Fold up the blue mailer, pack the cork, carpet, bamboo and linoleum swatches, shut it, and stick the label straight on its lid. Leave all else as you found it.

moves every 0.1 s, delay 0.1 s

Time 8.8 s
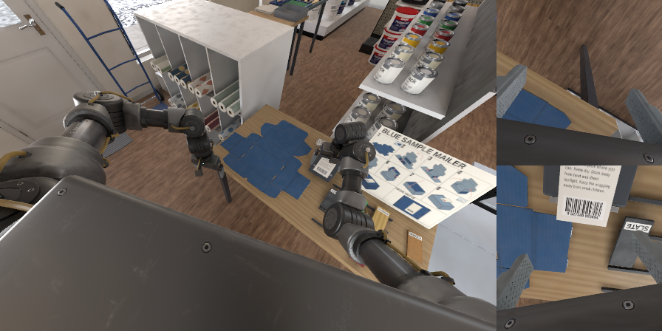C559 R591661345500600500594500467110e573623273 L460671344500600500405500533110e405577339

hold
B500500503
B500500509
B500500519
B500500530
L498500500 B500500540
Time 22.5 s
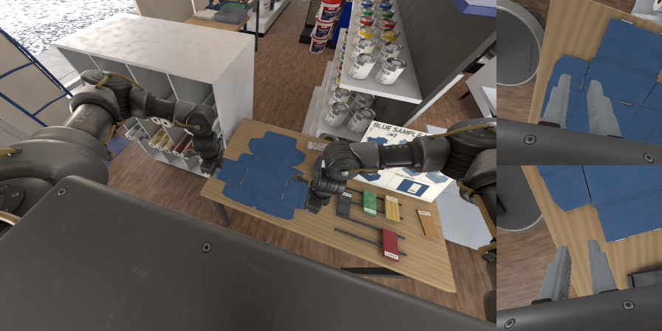C559 R561662300500600500544500590020e614564294 L468663338500600500531500595020e414569345

R500525501e500524500 L500525500e501524500
R500525500e500525500 L500525500e500525500
R500525500e500526500 L500525500e500525500
R500524500e500525500 L500524500e500525500
R500524500e500524500 L500524500e500524500
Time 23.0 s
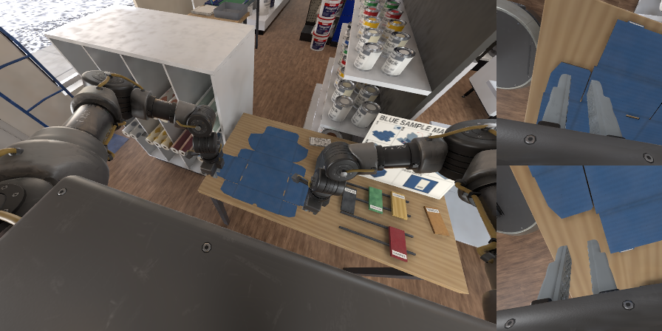C559 R561664300500600500544500590020e614566294 L468663338500600500531500595020e414570344

R500523500e500523500 L500523500e500524500
R500523499e500523500 L500523500e500523500
R500521499e500521500 L500521499e500521500
R500515500e500516501 L500515499e500517501
R500508500e500509501 L500508500e499510501
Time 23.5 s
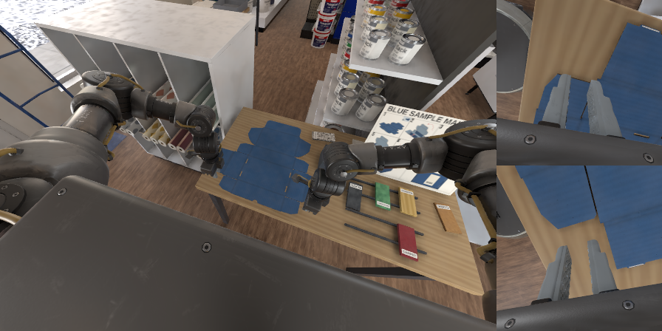C559 R561664300500600500544500590020e614565294 L468664338500600500531500595020e414568344

Re501504500
hold
L500500499
hold
hold
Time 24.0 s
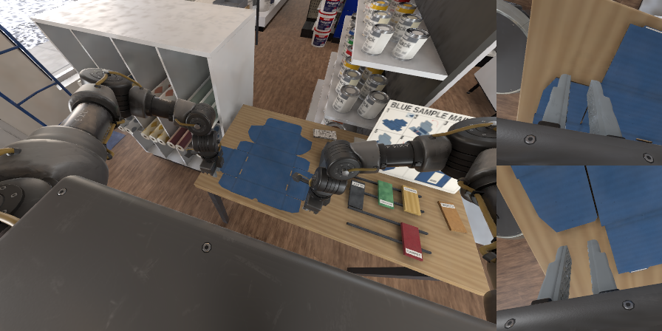C559 R561662300500600500544500590020e614563294 L468662338500600500531500595020e414567345

R501511501 L500511501
R502520501 L501521501
R502521500 L501522501
R501515501 L501515501
R500510500 L500510500
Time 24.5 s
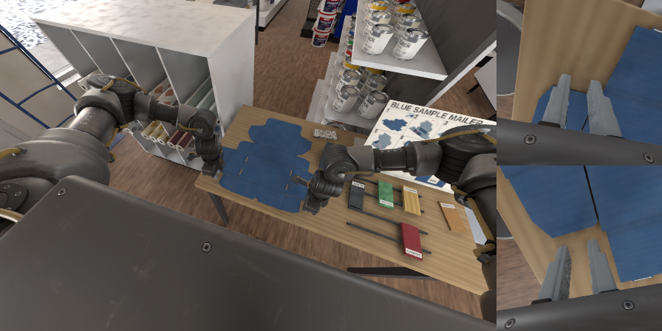C559 R562668301500600500544500590020e614568293 L469668339500600500531500595020e415571344

R500508500 L500508499
R499507499 L500507499
R500506500 L500506500
R500505500
hold
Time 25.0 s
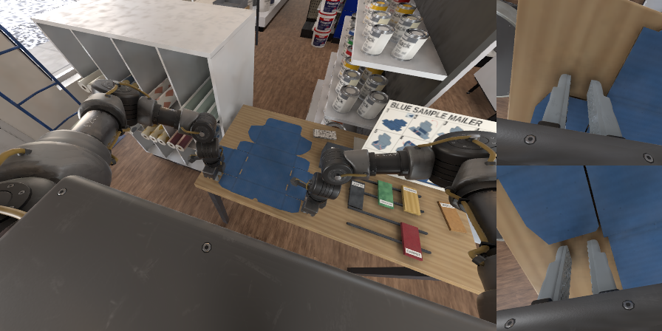C558 R562671301500600500544500590020e614571293 L469671339500600500531500595020e415574344

hold
R499504500 L501504500
R497502501 L502503500
R494502502 L505502499
R490502504 L509502497
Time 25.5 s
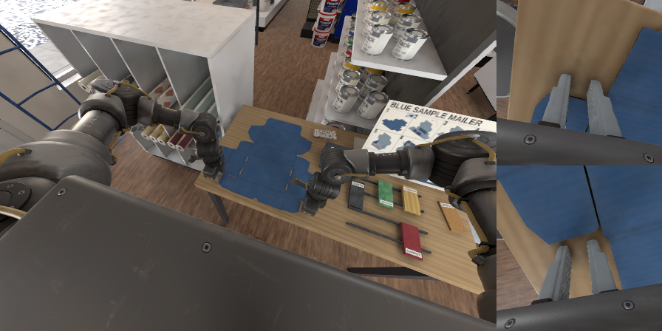C558 R562671301500600500544500590020e614571293 L469671339500600500531500595020e415573344

R493502503 L509502497
R496501502 L506501498499500500500
R496499502496500503500 L506499498495500501500
R496497502491500505500 L506498498490500502500
R496495502487500506500 L506496498486500504500
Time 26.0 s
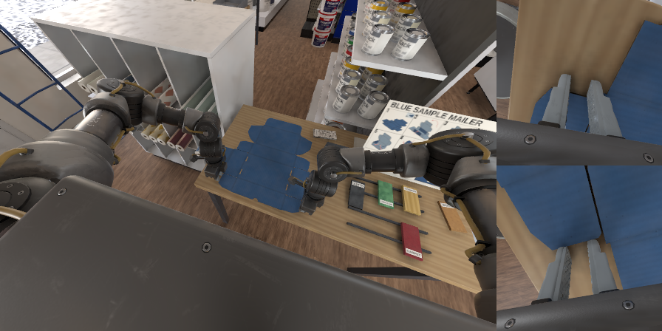C559 R560671301500600496544504590020e612571294 L470671338497600497531504595020e418573345

R495494502487499507500 L506494498485501504500
R495492502491494507500e498492503 L506492498489506501500
R494491503497489507500 L506491498494511497500
R493489503504490507500 L507490498499509492500
R491488503508496508500 L508489497500504489500
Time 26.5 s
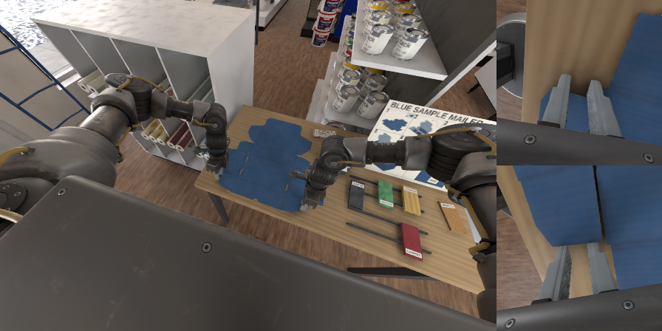C559 R560668302493598480534521592020e611568295 L470668338491598481540521589020e424571346

R487487504511501508500 L512487495502500487500
R483486505512503508500 L516486494504498486500
R478486508515504507500 L522486491506496485500
R473487510515505507500 L527487489507495485500
R471488511510504504500 L528488489505496490500e498501499
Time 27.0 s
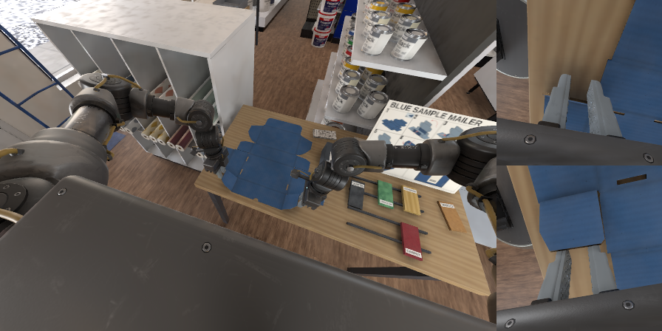C558 R554661304483599501535505594020e619565291 L477661336512599488540506591020e413569344

R468489512 L532489488e518497507
R466495513 L534496487
R469504513 L532504488
R472512511 L529512489
R475518509 L524518490
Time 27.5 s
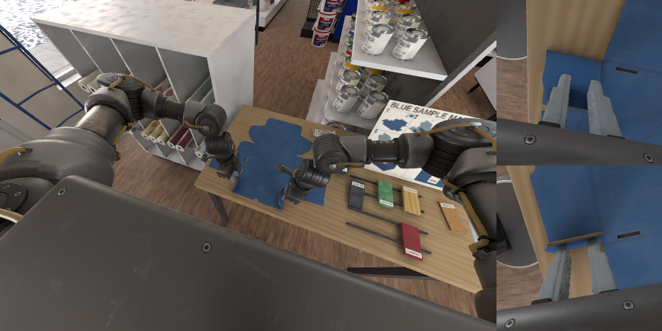C559 R539659310481598507537500593020e609566296 L492659330519598492538500593020e421570346

R481521507e481515505 L518521492
R487521505e485513503 L512521494
R493517503 L507518497
R496514501 L504514498
R499508500 L502508499
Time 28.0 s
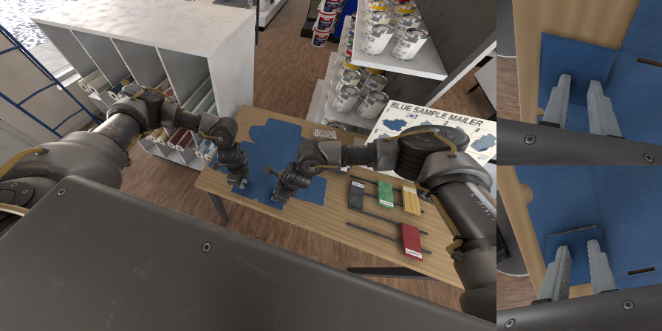C559 R532668313481598507537500593020e599573299 L499668326519598492538501593020e430578346

R500503500 L500503500
R503494499 L497493501
R507483497 L493483503
R514475495 L486475506
R519473491 L481473507
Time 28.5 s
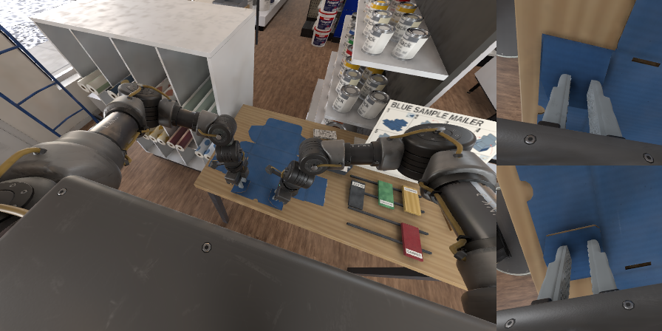C559 R532666312481598507538500593020e601572298 L498666327519598492538501593020e429577345

R522472491 L479471507
R522472495 L481471511
R526482513500500500500e522480492 L489482527e486479501
R533495530e520486491 L496496545
R537505541 L501505555
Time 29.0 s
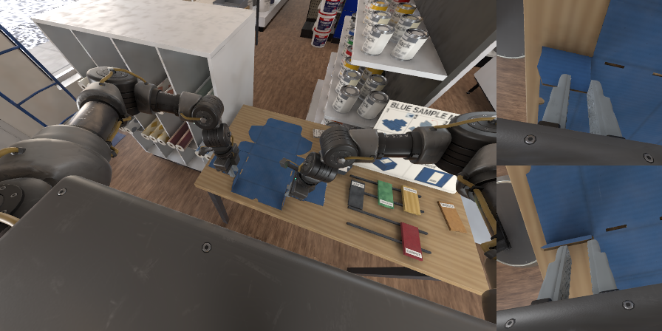C558 R545653313481598508538500593020e612562296 L489653336519598492538500593020e419567347

R539507544499499499500 L502507558501500501500
R539509542499499497500 L501509557502501503500
R539510541499498494500 L499511556503502505500
R539513538498498492500 L497513555504503507500
R540515539497497491500e476498513 L496515556504503509500
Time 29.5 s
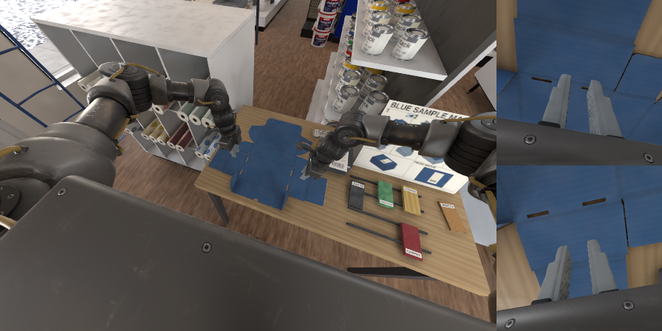C559 R564657334486599505535500594020e615560294 L490657364514599493540500592020e426565348

R541517538497497490500 L496517556505503511500
R539516536497496489500 L496516553505503511500
R525510523 L497511534504502507500
R510504509500499496500 L499504514
R501500500
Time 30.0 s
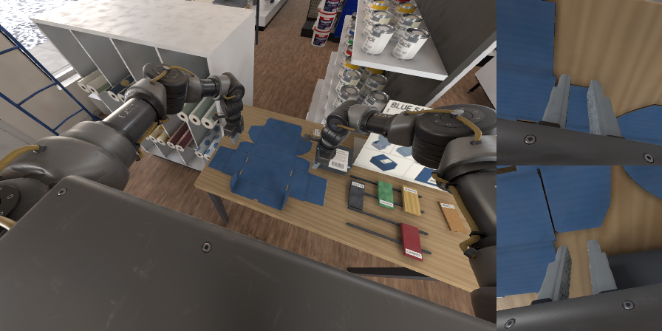C559 R581664349499600500531501595020e601562300 L488664386500600498544501590020e449567349

L499499499
R499500499500500500500
R500501500
hold
hold
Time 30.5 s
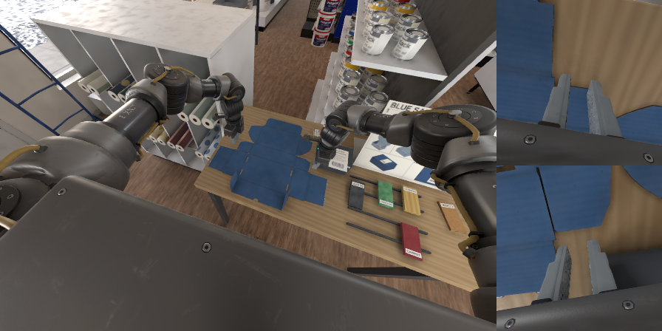C559 R581664349500600500531500595020e601562300 L488664387500600500544500590020e449567349

hold
R500499499 L500499499
hold
hold
hold
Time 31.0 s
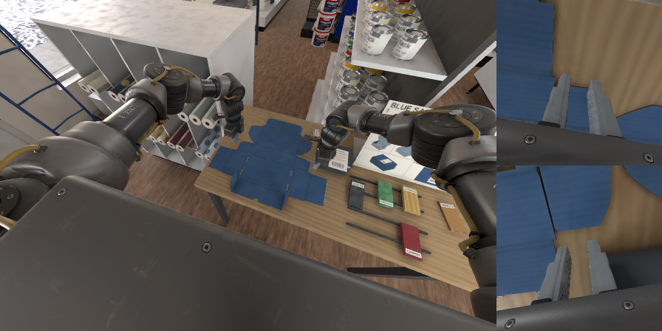C559 R581664349500600500531500595020e602562301 L488664387500600500544500590020e449567349

R501510500 L501510499
R501520500 L503519499
R501522500 L503521499
R500514501 L503514500
R496506502 L504507499
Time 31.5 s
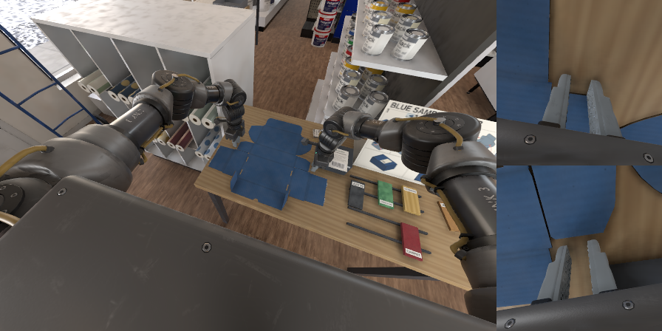C559 R582671349500600500531500595020e599566300 L489671387500600499544500590020e452571348

R492501502 L507502496
R492501503 L508501496500501500500
R496501502501500500500 L505501498501501500500
R496499502505500499500 L505499499504501498500
R495497502509499497500 L505498498508501495500e473494504
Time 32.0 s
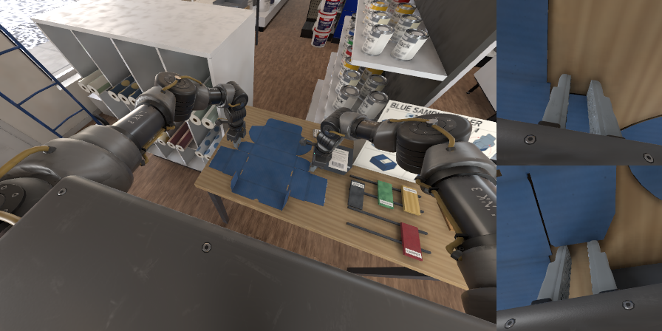C559 R581671350501600501531499595020e597568301 L490671386499600502544499590020e454572348

R495495502513499496500 L505495498512501493500
R495493502515500496500 L506493498514500493500
R494491502511506499500 L506491498509494493500
R494491502506511503500e508495497 L507491498503489494500
R493490502502509507500 L507490497497491493500
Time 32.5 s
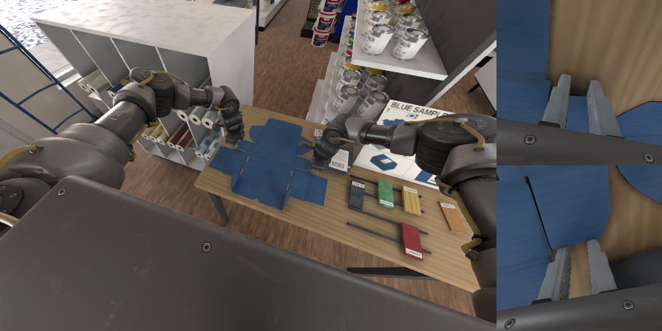C559 R580668350509598518536480591020e606565298 L491668386506598519538480590020e440569349

R492489503500504510500 L509489497493496492500
R488487505498500513500 L513487496489501491500
R484485506496497515500 L517486494487503492500
R478485509494495516500 L522486492485505493500
R473487511493494515500 L526488490485506495500
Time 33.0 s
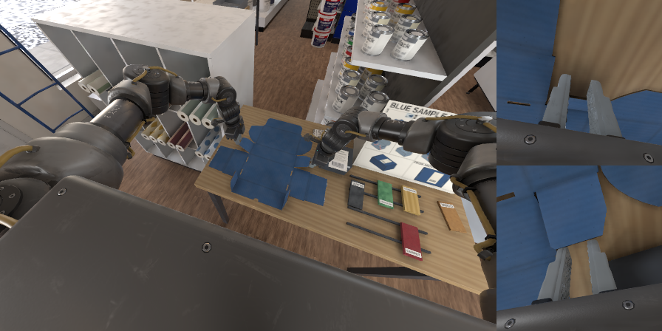C558 R578663351496599515542488590020e610562297 L493663385515599507532488594020e438567350

R471488512494496509500 L529488490490505497500
R468489513 L533489488
R466495512 L533495487
R468502511 L531502487
R472512510 L528512489
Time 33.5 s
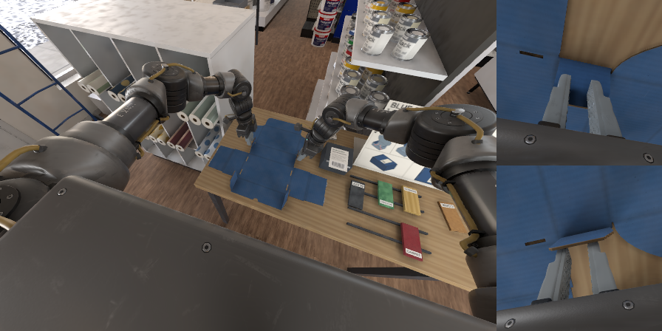C559 R562658357481598507538500593020e600562301 L509658379519598493538500592020e450566349

R476518510 L525518490499500500500
R482522508 L519522493
R487521506 L513521495
R492518503 L507518497
R496513501 L504514498
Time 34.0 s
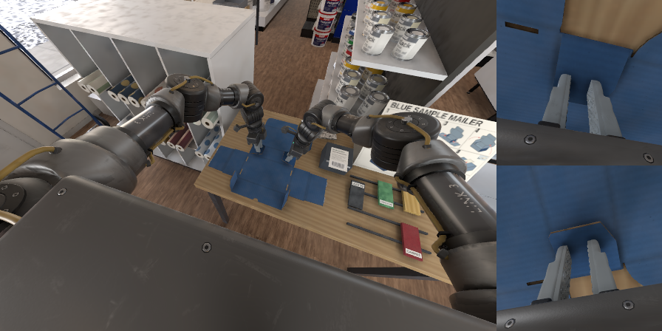C559 R552667361481598507538500593020e586569304 L519667375519598492538501593020e461572346

R499508500
R501502500 L500503499
R503493499 L497494500
R508482497e519482500 L493483502
R515474494 L486474506
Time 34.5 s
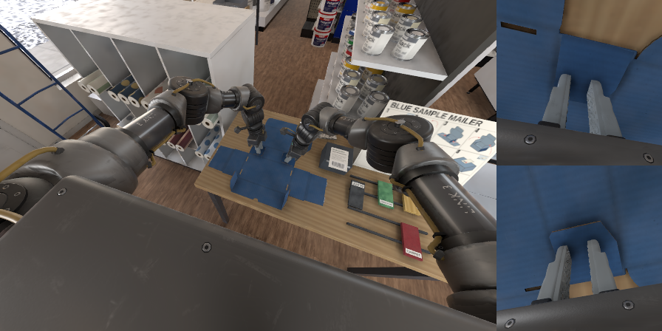C559 R552667361481598508538500593020e584571304 L519667374519598492538500593020e462573345

R520473491 L480472507
R521471491 L478471507
R517471492500499501521 L480470504500500500515e474477506
R501479489 L482477486e466482504
R482490483500500500540 L484486465500500500530
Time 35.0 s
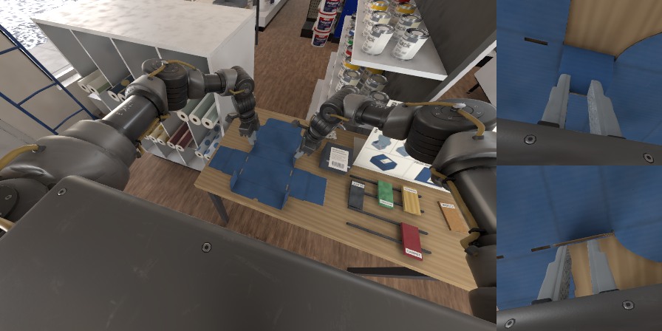C559 R561653357481598508537500593024e598560302 L509653377519598493538500593028e451564349

R467498481500500500530 L483493452500500502500
R461503482500500500530 L480495451501500504518
R456511486500500502500 L479497452502500506500
R454518490500500502515e474515506 L479499452502500507519
R452522492500500502500e469518506 L479500452502500508500e495492500
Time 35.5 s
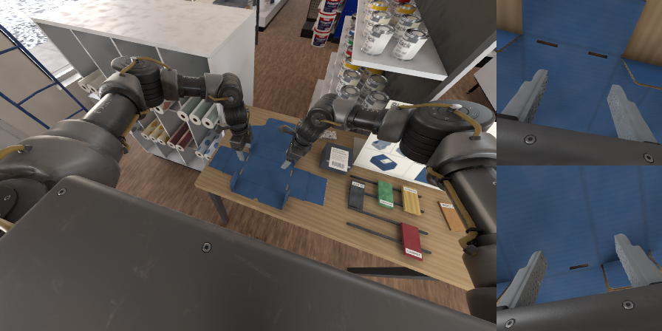C559 R543655350480598509538500593082e597561303 L500650355513599495538499593074e435562350

R452522493501500502513e467519505 L479500452502500508519e503484503
R451523493501500503500e465521504 L478500452503500508500e511481504
R456521494 L479500455502500507500e515486502
R471514496 L486500470501500505500
R489506498
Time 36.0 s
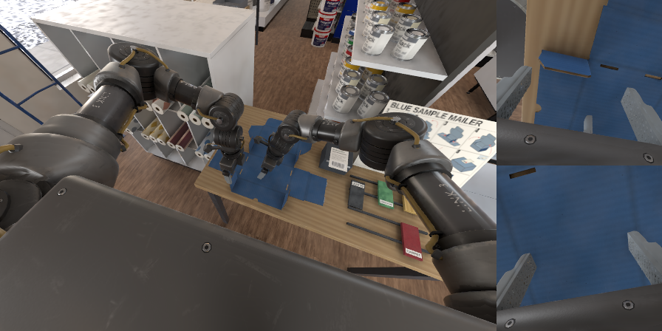C559 R520666347477597509537500593102e580570305 L489650332501600500537499593100e436556351

hold
hold
hold
hold
R499503500 L499516500
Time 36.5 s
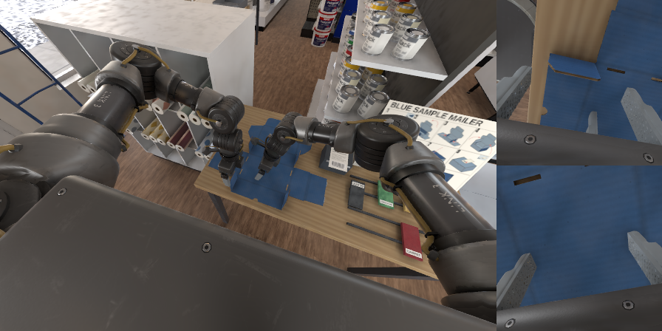C559 R519667346477597509538500593102e577571305 L488650331500600500537500593100e437556351

R499508501 L500531501
R499510501 L500542502
R500509501 L501538504
R500507500 L501526504
R500506499 L502511505
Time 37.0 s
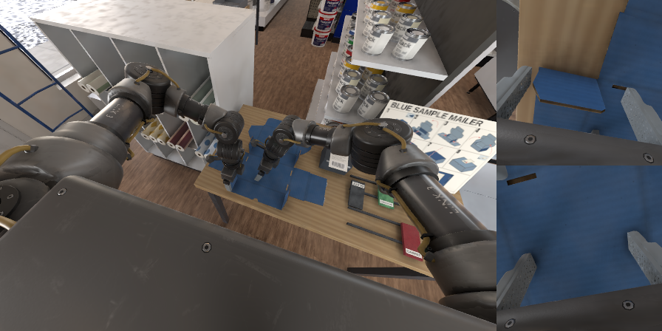C559 R519670347477597509538500593102e576574305 L489665332500600499537501593100e438567349

R500507499 L503501505
R500508499 L502496505
R500508499500500500500 L502492506
L502489507
L503488508501500500500
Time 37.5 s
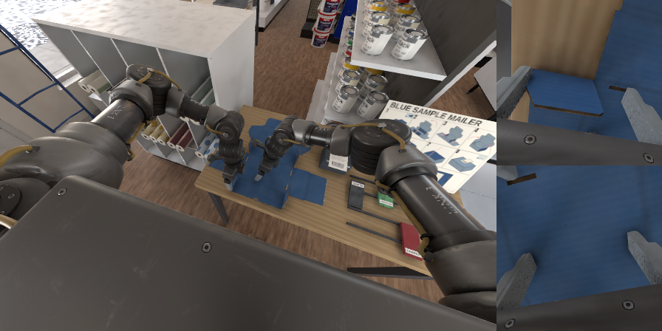C558 R519670348476597510538500593102e576574305 L489665334500600499538501593101e438568350

L504486510
L505485513
L506485515
L507485517
L508486520e504485502
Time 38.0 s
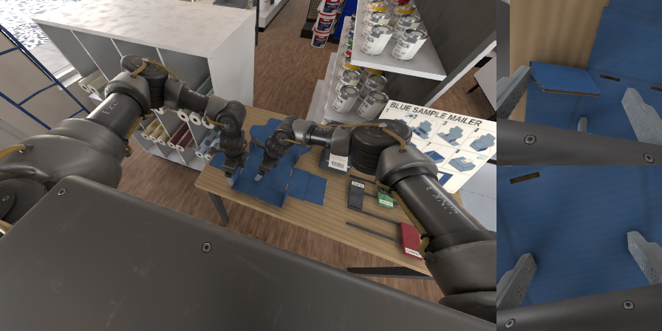C558 R519670348476597510538500593101e576574306 L491658338499600499538501593101e438563351

R500508499 L509488524e505485502
L510490526
L510494528
L511497531
L511502530
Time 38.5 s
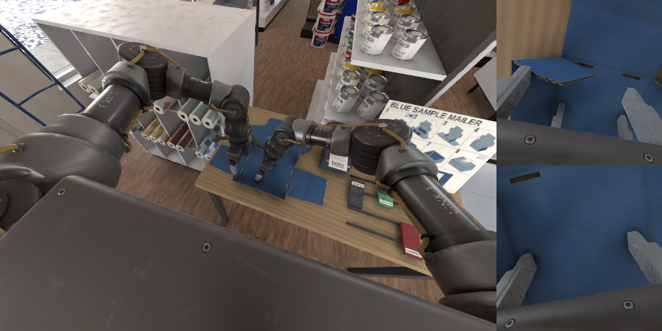C558 R519670348476597510538500592101e576574306 L495652347499600498538502593101e441557352

L510506527
L508510523
L506513518
L504513512
L502510507
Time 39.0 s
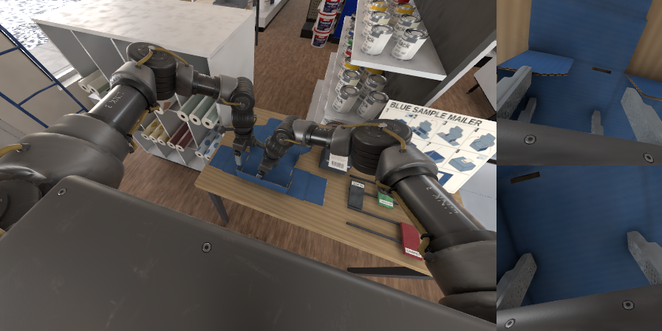C558 R518670348476597510538500593101e576574305 L499653358499600498538502593099e446557352

L500496504
L501483506502500499505
L508483522
L515493538501500499510
L519503547e533499498
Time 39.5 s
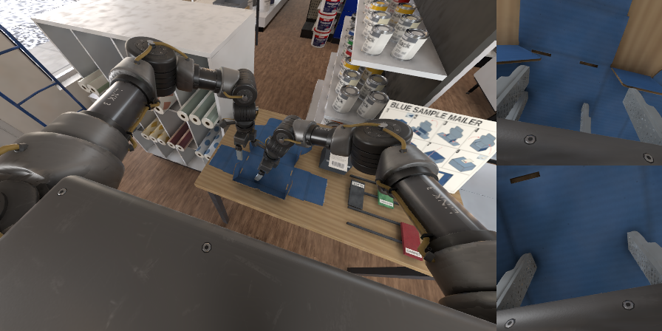C558 R519670348476597510538500592101e577574305 L502648364500600500538500593110e447554352

L518504546
L512502531501500500500
L505501514
hold
hold
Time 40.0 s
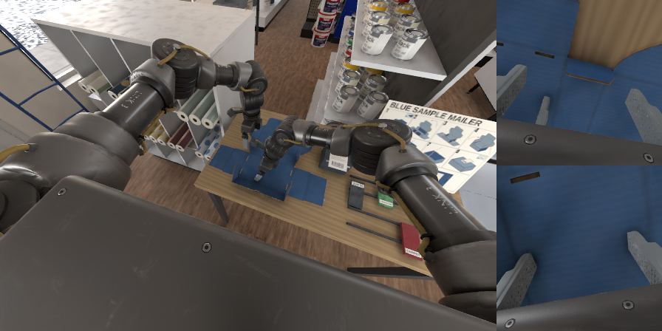C558 R518670347476597510538500592101e576574305 L507649378500600500538500593110e460555350

hold
hold
hold
L501502502
hold
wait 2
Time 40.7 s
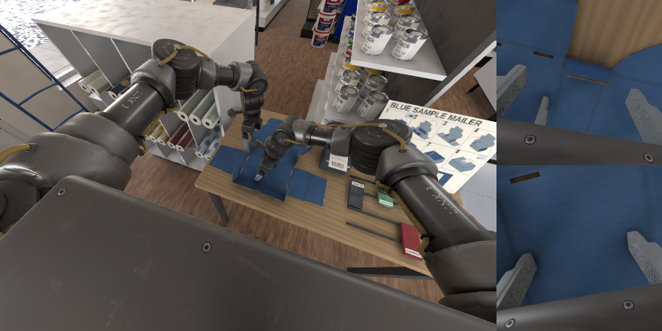C558 R519670347476597510538500592101e576574305 L508650378500600500538500593110e460555350

L501518503500501500500
L502534504500502500500
L502544501
L500540499
L498528497
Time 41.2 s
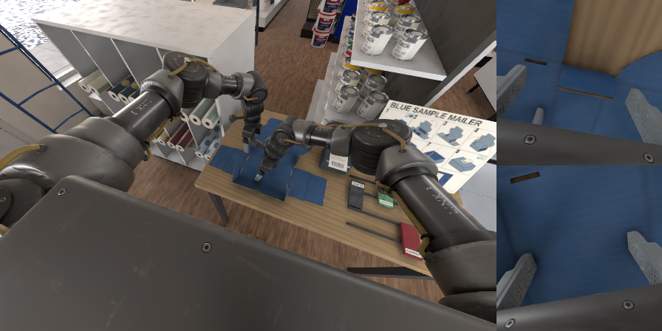C558 R519670347476597510538500592101e576574305 L508660379500600500539500592110e464562348

L497513496
L499501496
L499497497
L498493497
L497491496
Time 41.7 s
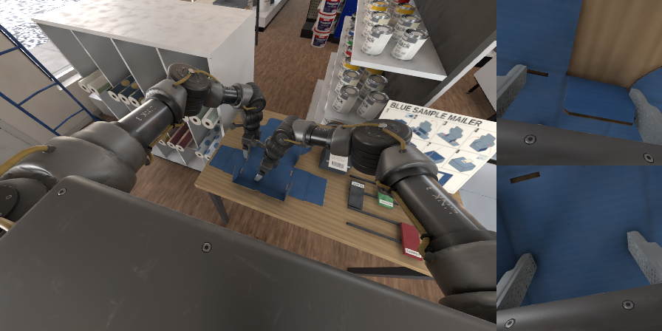C558 R519670347476597510538500592101e576574305 L508667377500600500539499592110e463566348

L497489494
L497487492
L495487490
L494487488
L493487486
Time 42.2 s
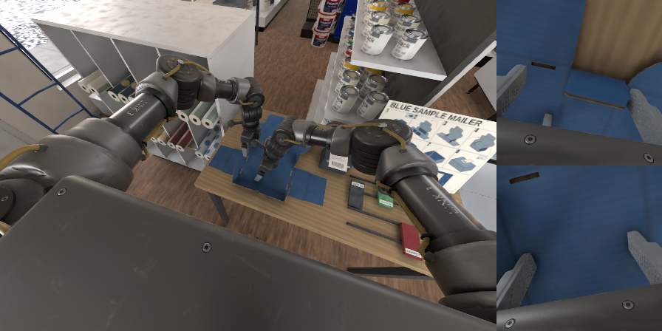C558 R518670347476597510537500593102e576574305 L507661375501600502539498592110e458562349

L492487483497500501500e489486503
L490488479492500503500e496488502
L490488476488500505500
L490490474485500506500e508492500
L489492473485500506500e509488500
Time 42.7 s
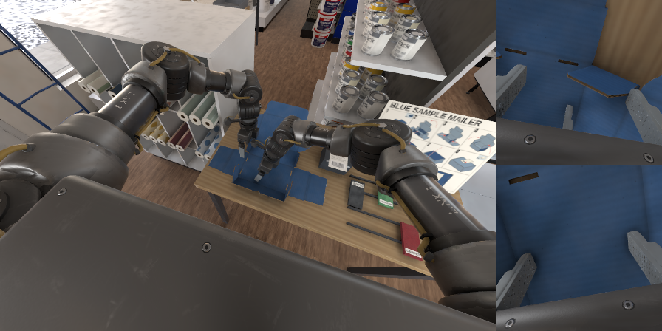C558 R518670347476597510537500593102e576574305 L504653369499600498539502592110e454556351

L488498473487501506500
L488504474490501504500
L487508478493500503500
L487509481
L491509489495500502500
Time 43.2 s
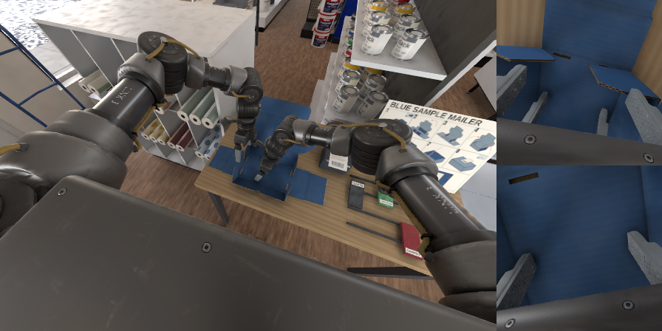C558 R518670348476597510537500593102e576574306 L499648356492598482539519590110e453552351

L495507495
L497506499
hold
hold
L496509497500498501500
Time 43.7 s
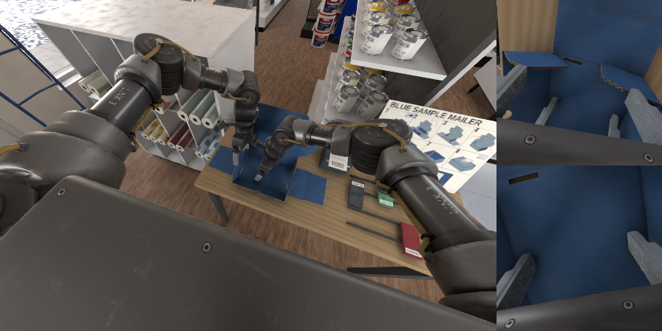C558 R518670348476597510537500593102e576574306 L497649353492598480539521590109e451553352

L496513493503498500500
L495514494505498498500
L497513498505499498500
L499513501504499498500
L501514503503499499480
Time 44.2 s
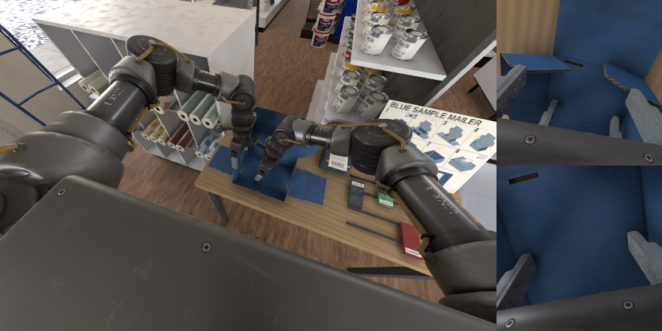C558 R519670348476597510537500593102e576574306 L496650352494599487538514591110e447554352

L502515507
L503515511503500499461
L504516513503500498500
L505517512505500498460
L505517510507500497474
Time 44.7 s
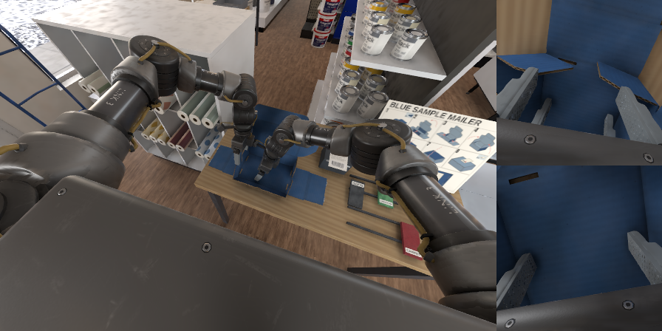C558 R518670348476597510537500593102e576574306 L497650354494599487538514592087e449554352

L505516508509500496480
L505514507511500495500
L504513506512500494494
L504515505512500494500
L504514505511500495497
